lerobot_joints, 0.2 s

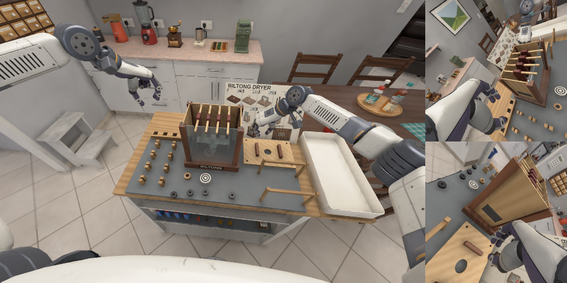R joints 71 34 -76 68 96 -66 -66, 647 -165 167, 17 -14 -98, 0 99 -14, 21, tips 15 29 124, 24 65 125, 6 65 125, -10 40 66, -21 39 60. L joints 111 64 -104 100 104 -57 -6, 568 277 368, 0 0 -100, -77 64 0, 39, tips 15 -20 124, 23 -73 126, 6 -73 125, -10 -40 66, -22 -39 59. Torso joints 863. Base. Head 6 50. Camera 127 8 691, 64 7 -76, 11 -99 0
{"right_j1.pos": 71.3, "right_j2.pos": 33.6, "right_j3.pos": -75.8, "right_j4.pos": 68.0, "right_j5.pos": 95.8, "right_j6.pos": -65.6, "right_j7.pos": -66.0, "right_grip.pos": 21, "right_thumb_x.pos": 15.1, "right_thumb_y.pos": 29.1, "right_thumb_z.pos": 124.0, "right_index_x.pos": 23.9, "right_index_y.pos": 64.6, "right_index_z.pos": 125.3, "right_middle_x.pos": 6.4, "right_middle_y.pos": 64.8, "right_middle_z.pos": 124.9, "right_ring_x.pos": -9.8, "right_ring_y.pos": 40.4, "right_ring_z.pos": 66.1, "right_little_x.pos": -21.1, "right_little_y.pos": 38.8, "right_little_z.pos": 59.9, "left_j1.pos": 111.3, "left_j2.pos": 64.4, "left_j3.pos": -104.0, "left_j4.pos": 100.1, "left_j5.pos": 103.7, "left_j6.pos": -56.6, "left_j7.pos": -6.1, "left_grip.pos": 40, "left_thumb_x.pos": 14.8, "left_thumb_y.pos": -19.7, "left_thumb_z.pos": 124.4, "left_index_x.pos": 23.3, "left_index_y.pos": -73.4, "left_index_z.pos": 125.9, "left_middle_x.pos": 6.0, "left_middle_y.pos": -73.2, "left_middle_z.pos": 125.4, "left_ring_x.pos": -10.3, "left_ring_y.pos": -39.6, "left_ring_z.pos": 65.6, "left_little_x.pos": -21.7, "left_little_y.pos": -39.4, "left_little_z.pos": 59.3, "t1.pos": 863.3, "forward.pos": 0.0, "left.pos": 0.0, "turn_left.pos": 0.0, "pan.pos": 6.1, "tilt.pos": 49.7}

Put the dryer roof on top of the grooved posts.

{"right_j1.pos": 68.1, "right_j2.pos": 32.4, "right_j3.pos": -76.0, "right_j4.pos": 65.6, "right_j5.pos": 94.9, "right_j6.pos": -62.8, "right_j7.pos": -68.4, "right_grip.pos": 22, "right_thumb_x.pos": 15.2, "right_thumb_y.pos": 28.9, "right_thumb_z.pos": 124.0, "right_index_x.pos": 23.8, "right_index_y.pos": 64.6, "right_index_z.pos": 125.3, "right_middle_x.pos": 6.4, "right_middle_y.pos": 64.9, "right_middle_z.pos": 124.9, "right_ring_x.pos": -9.9, "right_ring_y.pos": 40.6, "right_ring_z.pos": 65.9, "right_little_x.pos": -20.8, "right_little_y.pos": 38.7, "right_little_z.pos": 59.9, "left_j1.pos": 111.3, "left_j2.pos": 64.4, "left_j3.pos": -104.1, "left_j4.pos": 100.1, "left_j5.pos": 103.7, "left_j6.pos": -56.6, "left_j7.pos": -6.1, "left_grip.pos": 40, "left_thumb_x.pos": 14.9, "left_thumb_y.pos": -19.8, "left_thumb_z.pos": 124.4, "left_index_x.pos": 23.3, "left_index_y.pos": -73.6, "left_index_z.pos": 125.9, "left_middle_x.pos": 6.0, "left_middle_y.pos": -73.1, "left_middle_z.pos": 125.4, "left_ring_x.pos": -10.3, "left_ring_y.pos": -39.7, "left_ring_z.pos": 65.5, "left_little_x.pos": -21.5, "left_little_y.pos": -39.4, "left_little_z.pos": 59.4, "t1.pos": 863.9, "forward.pos": 0.0, "left.pos": 0.0, "turn_left.pos": 0.0, "pan.pos": 6.2, "tilt.pos": 49.6}
